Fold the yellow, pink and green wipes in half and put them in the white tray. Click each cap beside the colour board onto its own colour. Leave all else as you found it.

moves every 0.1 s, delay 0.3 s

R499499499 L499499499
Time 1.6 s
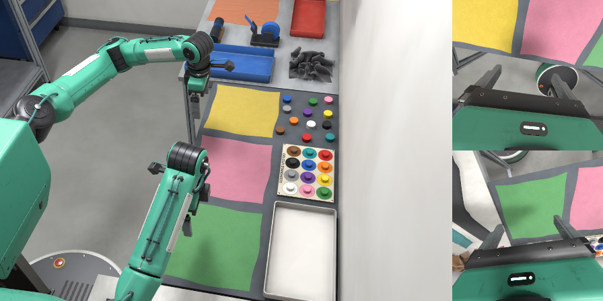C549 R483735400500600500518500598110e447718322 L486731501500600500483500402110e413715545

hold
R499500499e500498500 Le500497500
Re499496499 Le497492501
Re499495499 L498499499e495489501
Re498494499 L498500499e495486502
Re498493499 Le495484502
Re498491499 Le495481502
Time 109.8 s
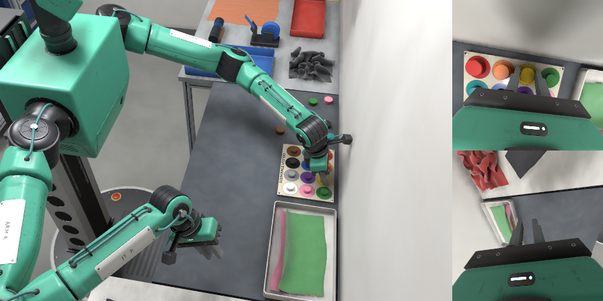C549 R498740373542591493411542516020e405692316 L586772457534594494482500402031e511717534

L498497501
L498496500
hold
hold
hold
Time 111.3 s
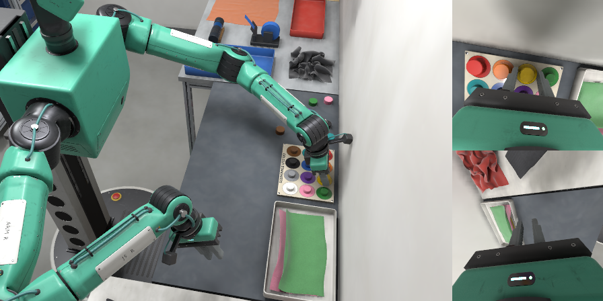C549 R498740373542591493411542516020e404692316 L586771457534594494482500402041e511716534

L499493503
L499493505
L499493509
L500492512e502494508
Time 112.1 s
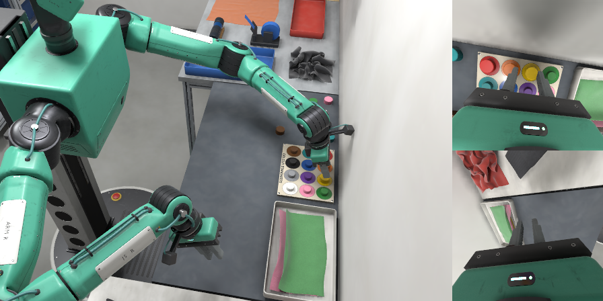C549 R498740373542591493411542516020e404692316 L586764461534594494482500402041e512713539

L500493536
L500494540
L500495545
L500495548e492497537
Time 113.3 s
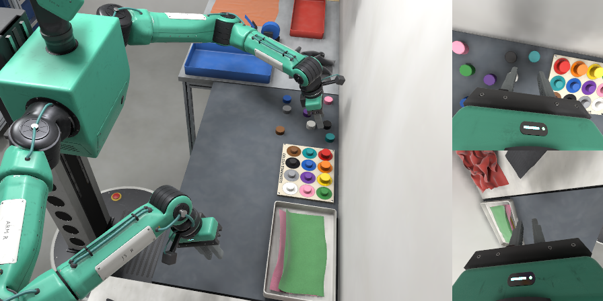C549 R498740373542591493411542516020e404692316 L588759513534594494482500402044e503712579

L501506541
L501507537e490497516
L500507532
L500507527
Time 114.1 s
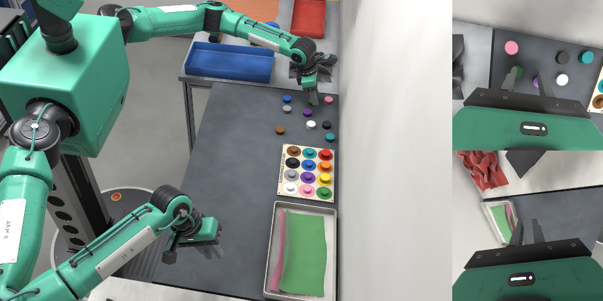C549 R498740373542591493411542516020e404692316 L589765545534594494482500402044e492711598

L499507506
L499507503
L500507501
L500508500
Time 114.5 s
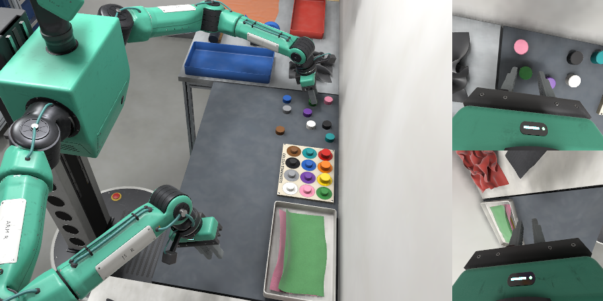C549 R498740373542591493411542516020e404692316 L589768550534594494482500402044e490712600

L499509500
L499507500
L499504500
L499502500
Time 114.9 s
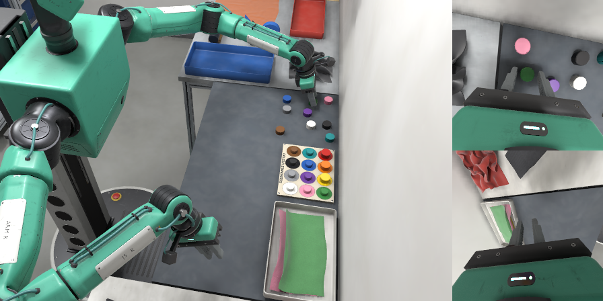C549 R498740373542591493411542516020e404692316 L589773551534594494482501402044e490714599

hold
hold
L499499500500500500493
hold
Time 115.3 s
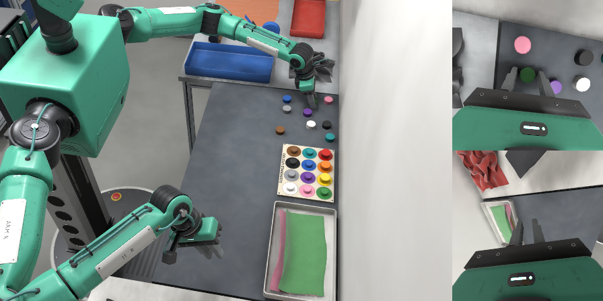C549 R498740373542591493411542516020e404692316 L589774551534594494482501402044e489714599

L499499500500500500493
hold
L499499500500500500493
hold
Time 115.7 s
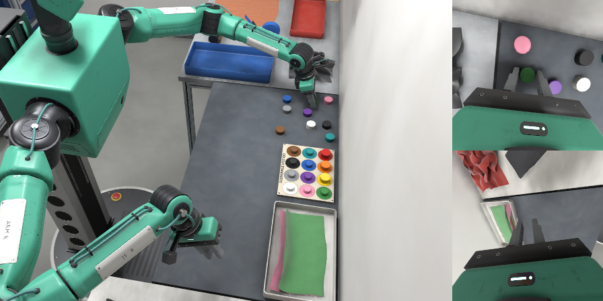C549 R498740373542591493411542516020e404692316 L589774551534594494482501402031e490714599

hold
L499499500500500500504
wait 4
L499497501
L499495501
L499493500
L499492499
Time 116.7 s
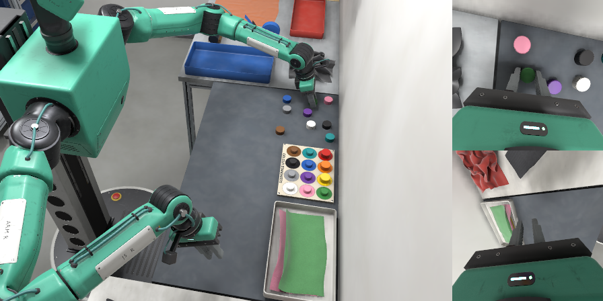C549 R498740373542591493411542516020e404692316 L589774551534594494482501402031e490714599

L499492499
L499492499
L499492498
L499491496
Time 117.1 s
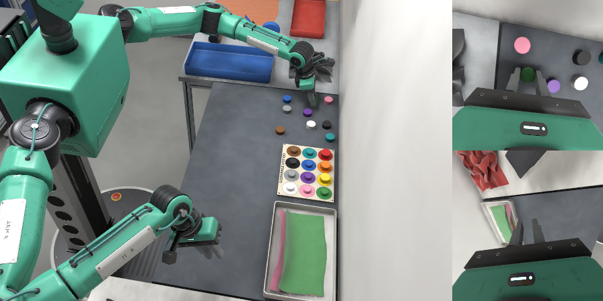C549 R498740373542591493411542516020e404692316 L589772551534594494482501402031e490713599

L499490493
L499490490
L498490486
L498490482
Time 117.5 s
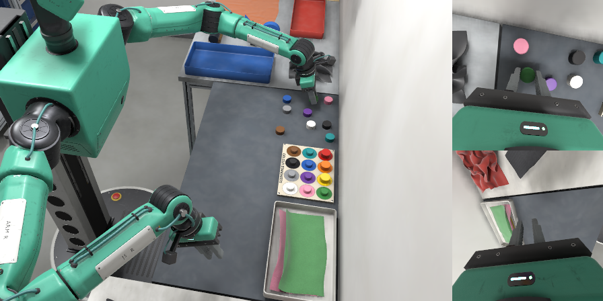C549 R498740373542591493411542516020e404692316 L589769549534594494482500402031e490712599

L498490477e509498489
L498491473e511497487
L497491468e512499484
L497492465e513501481
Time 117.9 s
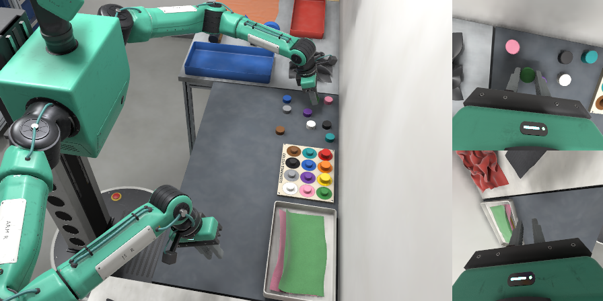C549 R498740373542591493411542516020e404692316 L588765544534594494482500402031e492712597

L497491460e515501477
L497492456e516501474
L497494453
L497495450
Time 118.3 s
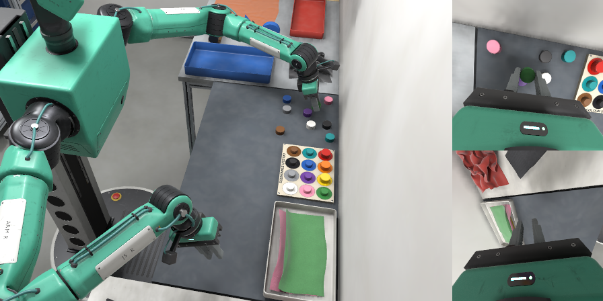C549 R498740373542591493411542516020e404692316 L588762531534594494482500402031e496711592

L497496448
L496497447
L496498447e515499461
L496498447
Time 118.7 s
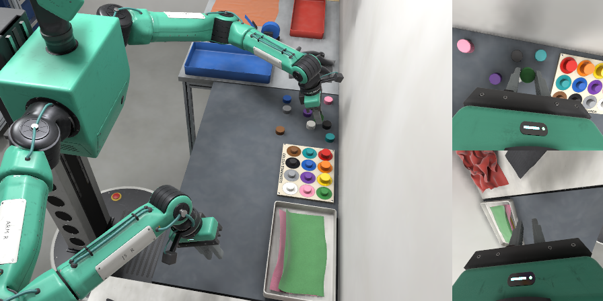C549 R498740373542591493411542516020e404692316 L587760511534594494482500402031e503712580

L496499448
L496501449
L497502453
L497502455
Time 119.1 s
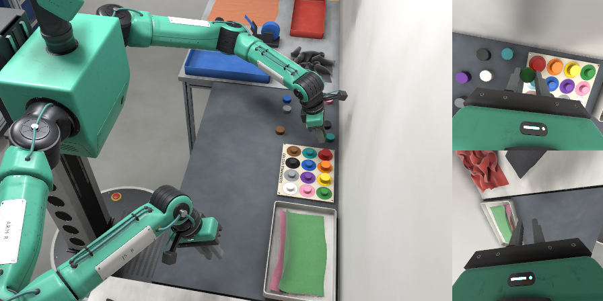C549 R498740373542591493411542516020e404692316 L585759485533594494482500402031e510713559

L497503459
L497504463e502498464
L498504467
L498504472
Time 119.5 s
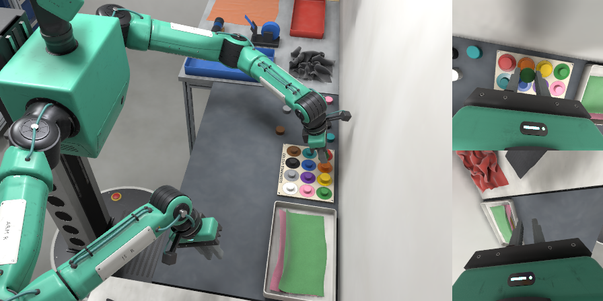C549 R498740373542591493411542516020e404692316 L584761468533594494482500402031e512713546

L498506477
L498506481
L498506485
L498505489
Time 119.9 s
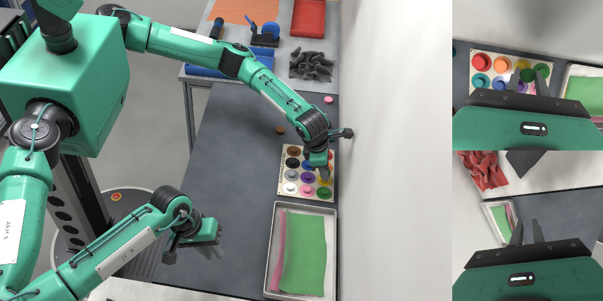C549 R498740373542591493411542516020e404692316 L584763453533594494482500402031e512713532

L499505493
L499505495
L499505497
L499504499
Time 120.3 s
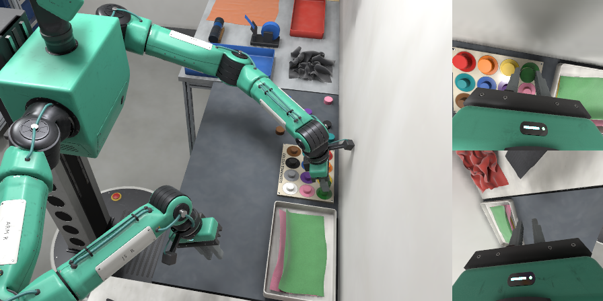C549 R498740373542591493411542516020e405692316 L583766446533594494482500402031e511713525

hold
hold
hold
hold
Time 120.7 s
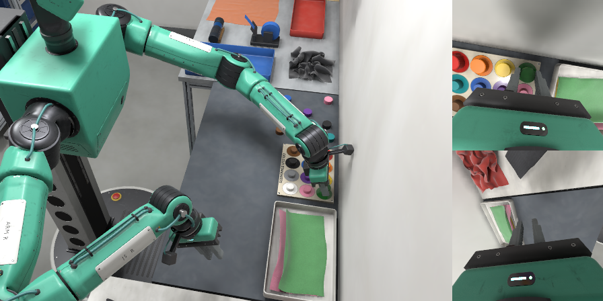C549 R498740373542591493411542516020e405692316 L583769444533594494482500402031e511714523

hold
hold
hold
L499499502
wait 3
L500499502
L500500502
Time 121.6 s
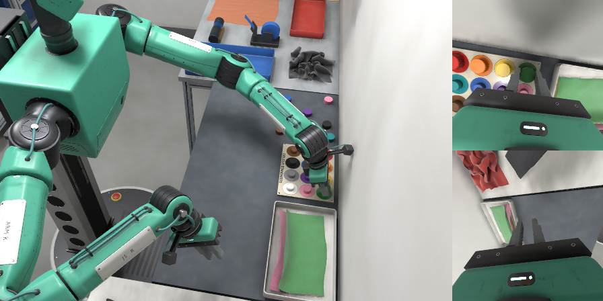C549 R498740373542591493411542516020e405692316 L583769444533594494482500402031e511715523

L500501502
L499502501
L499502501
L499503501
L499504501
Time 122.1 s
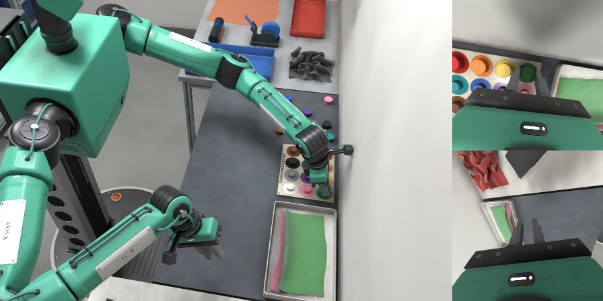C549 R498740373542591493411542516020e404692316 L583770444533594494482500402031e510715523

L499505501
L499505501
L499504501
L499504501
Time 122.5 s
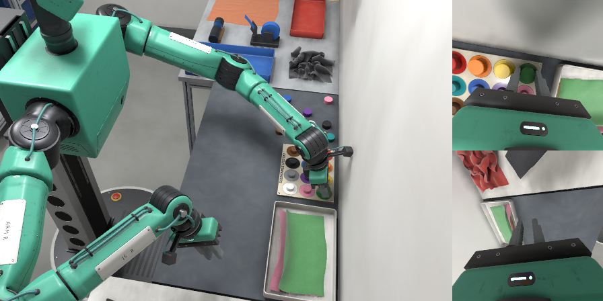C549 R498740373542591493411542516020e404692316 L583771444533594494482500402031e510715523

L499505502
L499506502500500500500
hold
L499506502
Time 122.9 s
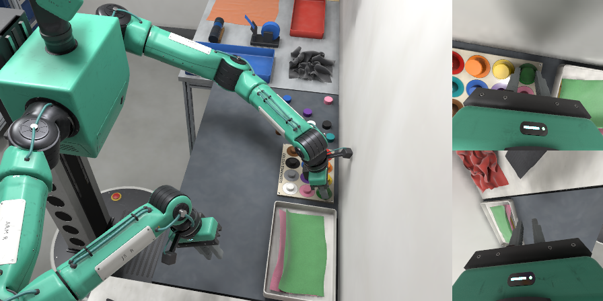C549 R498740373542591493411542516020e405692316 L583772444534594494482500402031e510716522

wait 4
L499503502
L499500502
L499499502
L499497502
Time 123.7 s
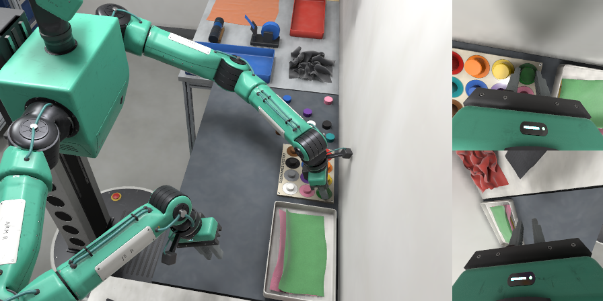C549 R498740373542591493411542516020e405692316 L583772444534594494482500402031e510717522

hold
L499496502
hold
hold
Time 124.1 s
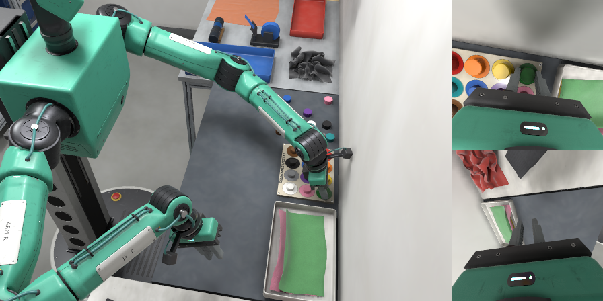C549 R498740373542591493411542516020e405692316 L583772444534594494482500402031e510717523

hold
L499496502500500500510
hold
hold
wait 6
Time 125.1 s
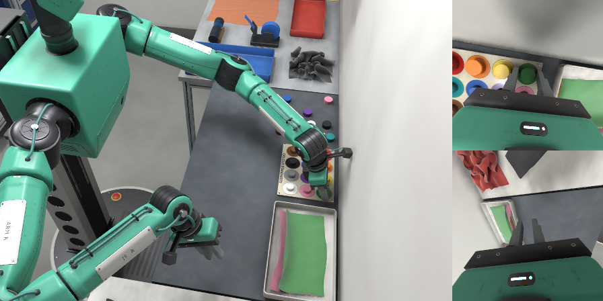C549 R498740373542591493411542516020e404692316 L583772444534594494482500402041e510716523

L499498501
L499494501
L499491501e502494498
L499490502e503492499
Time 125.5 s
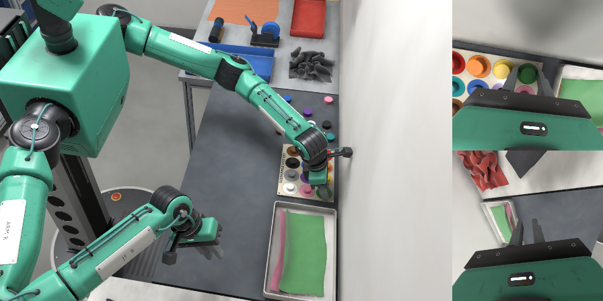C549 R498740373542591493411542516020e405692316 L583772444533594494482500402041e510716523

L499491503
L500490505
L501490508
L502490513
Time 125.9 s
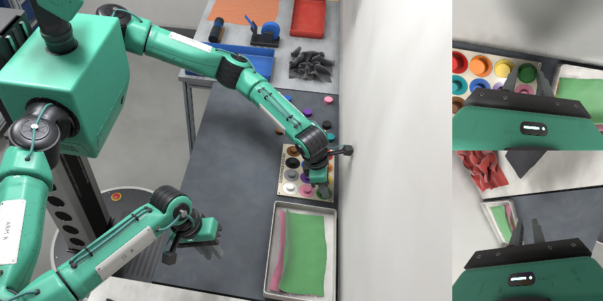C549 R498740373542591493411542516020e405692316 L583769444534594494482500402041e511714523

L503490519
L505490526
L506491532
L507492538
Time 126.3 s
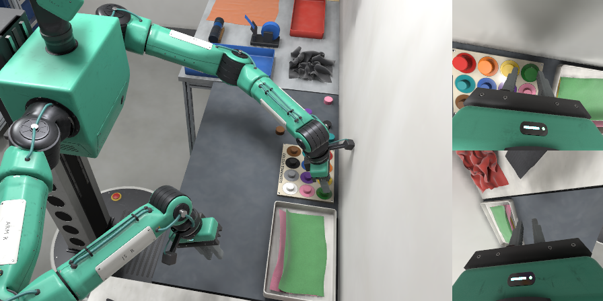C549 R498740373542591493411542516020e405692316 L584765447534594494482500402041e512713526

L509494543
L510496547500500500503e499498533
L511498550e498498534
L510500550e496500533
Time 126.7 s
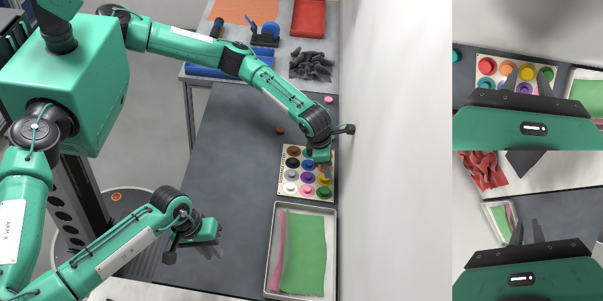C549 R498740373542591493411542516020e404692316 L587762462534594494482500402041e512713541

L510503549e495501530
L509505545
L508506540
L507508534
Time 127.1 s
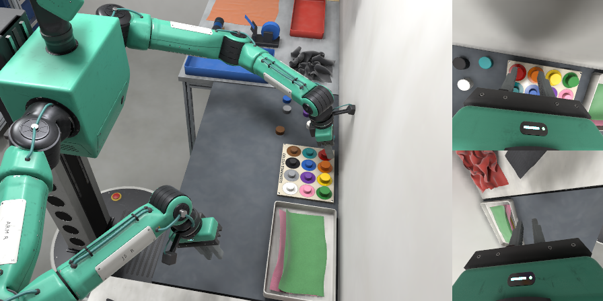C549 R498740373542591493411542516020e404692316 L592761480534594494482500402044e511712552

L506510529
L504510522
L503509515
L501509509
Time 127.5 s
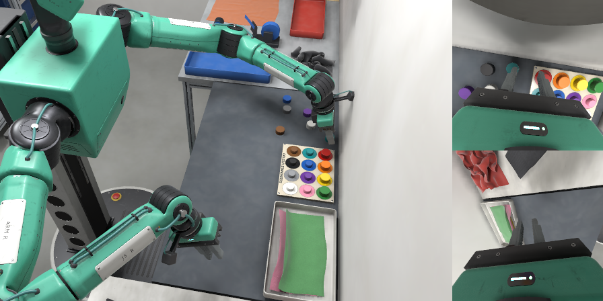C549 R498740373542591493411542516020e404692316 L596764497534594494482500402044e509713563

L500509506
L500508503
L500509502
L499509500
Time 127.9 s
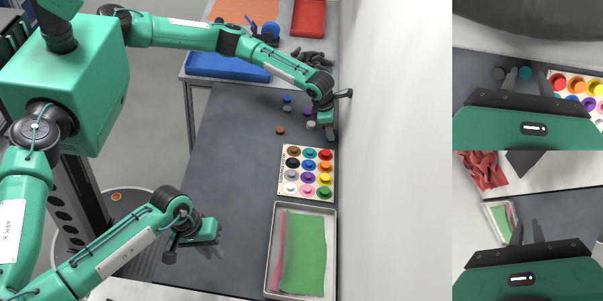C549 R498740373542591493411542516020e404692316 L597769503534594494482500402044e507715566

L499507500
L499504500
L499502501
hold
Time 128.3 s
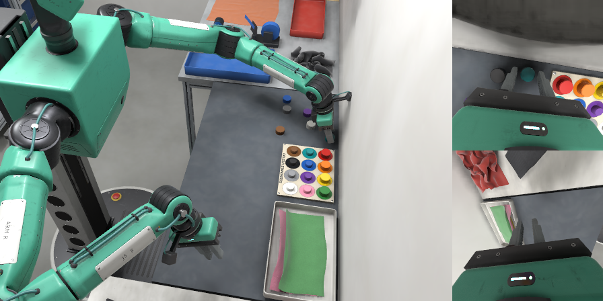C549 R498740373542591493411542516020e404692316 L597773504534594494482500402044e507717566

hold
L499499501500500500493
hold
hold
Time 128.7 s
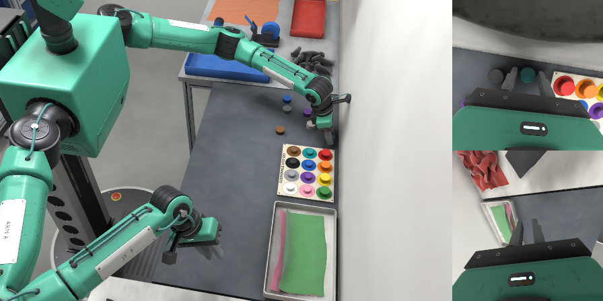C549 R498740373542591493411542516020e404692316 L597774504534594494482500402044e506718566

L499499500500500500493
hold
L499499501500500500493
hold
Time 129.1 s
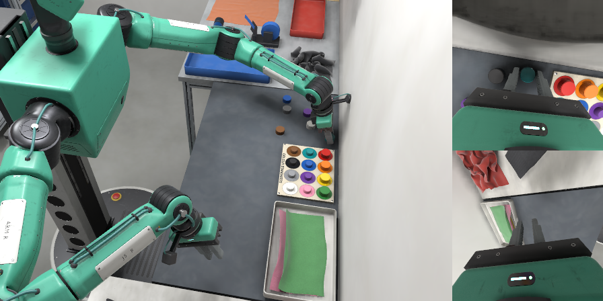C549 R498740373542591493411542516020e404692316 L597774504534594494482500402032e507718566

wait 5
L499498500
L499496500
L499493501
L499491501
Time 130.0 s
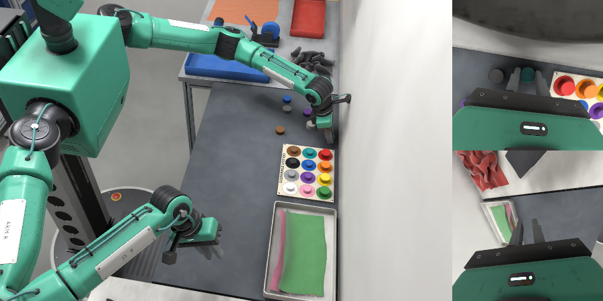C549 R498740373542591493411542516020e404692316 L597774504533594494482500402031e507717566

L499489500e502493500
L497487499
L495485497
L492485495
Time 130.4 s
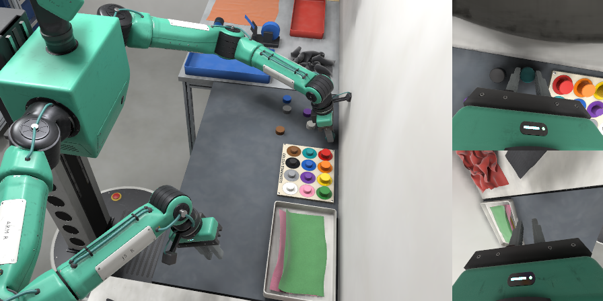C549 R498740373542591493411542516020e404692316 L597772504534594494482500402031e507716566

L488485491
L484486488
L480489484
L478493482
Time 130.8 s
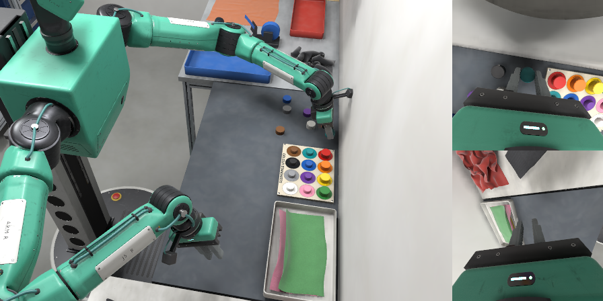C549 R498740373542591493411542516020e404692316 L596767502534594494482500402031e507714567

L477497480
L477500480
L479503483
L482506486
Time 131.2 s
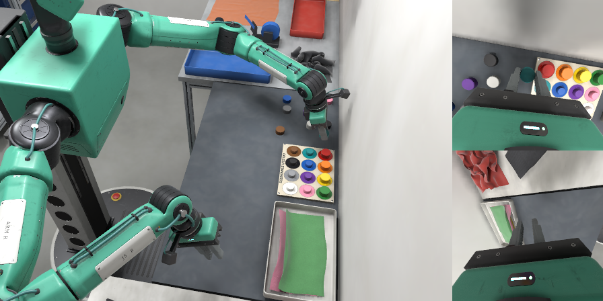C549 R498740373542591493411542516020e404692316 L587762495534594494482500402031e507714567

L486508489e500503496
L490510492
L494509496
L496508498
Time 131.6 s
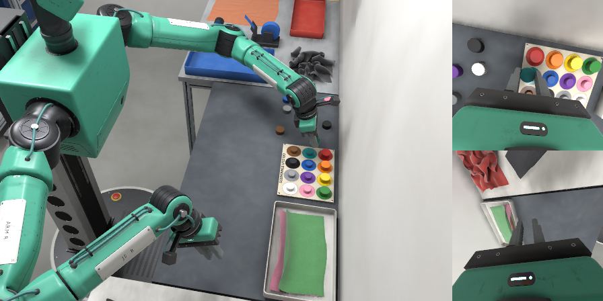C549 R498740373542591493411542516020e404692316 L580764488534594494482500402031e507716566

L498504500
hold
hold
hold
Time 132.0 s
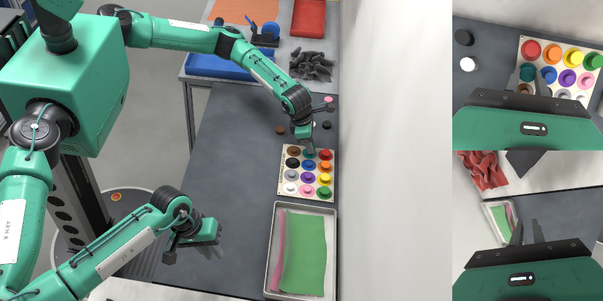C549 R498740373542591493411542516020e404692316 L577768486533594494482500402031e506718566

hold
L500500500
hold
L500501500
L500502501
L499503501
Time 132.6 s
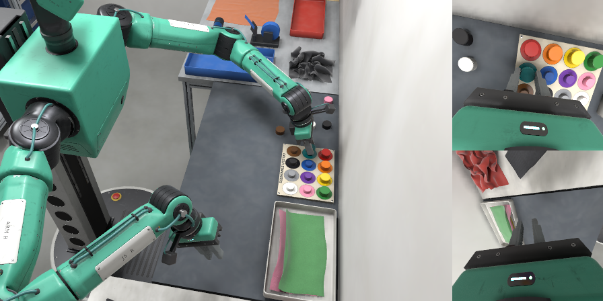C549 R498740373542591493411542516020e404692316 L577768486533594494482500402031e506718565

L499504501
L499504501
L499504501
L499504501
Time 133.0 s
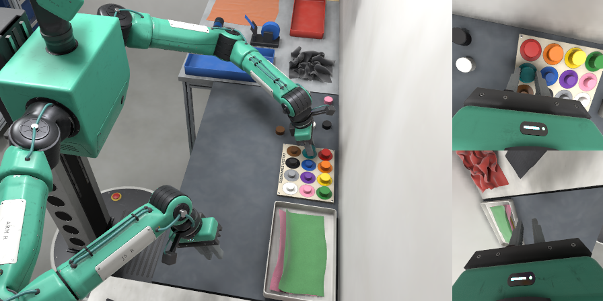C549 R498740373542591493411542516020e404692316 L577770486533594494482500402031e506719565

L500504501
L500504501
L499506501
L499507501
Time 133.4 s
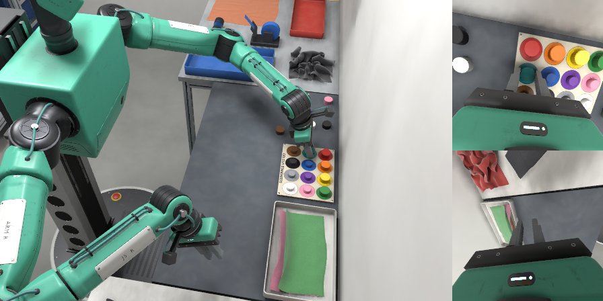C549 R498740373542591493411542516020e404692316 L577771486534594494482500402031e506719565

hold
hold
hold
hold
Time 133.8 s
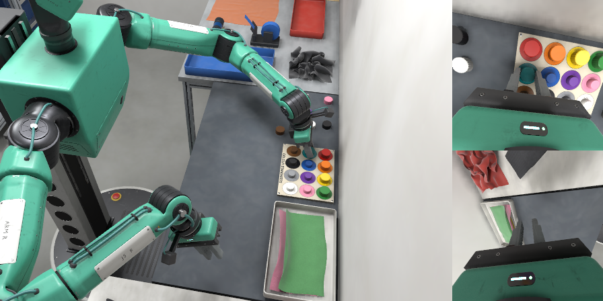C549 R498740373542591493411542516020e405692316 L577772486534594494482500402031e506720565

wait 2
L500503501
L499501501
L499499501
L499498501
L499497501
L499496501
hold
